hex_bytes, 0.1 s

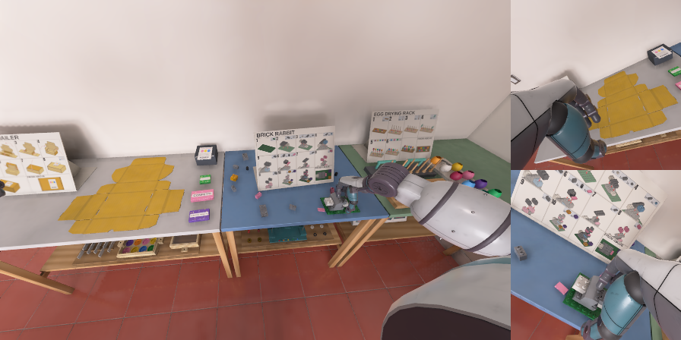R 384 624 462, 2 99 -10, -8 11 99, 45, tips 21 11 153, 21 99 154, 9 54 93. L -613 319 236, 0 100 1, 32 1 -95, 36, tips 21 -30 154, 30 -86 154, 5 -87 154. Base. Camera 712, 0 69 73, 100 0 0

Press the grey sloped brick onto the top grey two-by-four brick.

8037FA76E7C68007FF930800800800802816802800800800800800800800800800B34800800800800800800800800800800800800
